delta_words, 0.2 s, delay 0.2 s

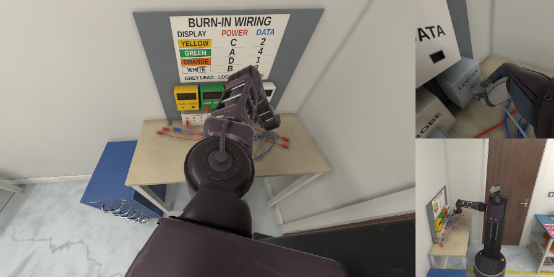R 336 560 567, -16 76 63, 97 0 24, 4, tips 13 27 104, 13 50 106, 6 37 52, -9 36 47, -18 35 43. Base. Head -78 52. Camera 605, 0 79 61, 100 0 0

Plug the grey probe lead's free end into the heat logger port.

R left 6 away 10 tipaway 0 close 4t503529486i507469483m500500500r500499500l500500500 B500500500
